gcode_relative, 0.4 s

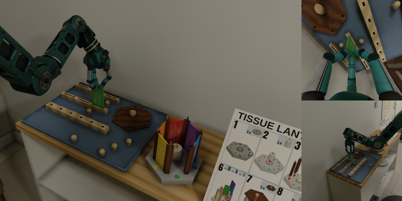R 516 -175 129, -2 1 -100, -7 100 1, 7, tips 0 -13 153, 11 7 153, -9 5 153. Base. Camera -337 -365 668, 82 -3 -57, 2 -100 8

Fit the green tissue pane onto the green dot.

G91 G1 X0.0 Y-0.9 Z21.7 A0.1 B0.0 C-0.4 S40.1
M100 (thumb) 0.0 35.3 -24.6
M100 (index) -40.6 -23.3 -40.4
M100 (middle) 34.3 -19.5 -39.4
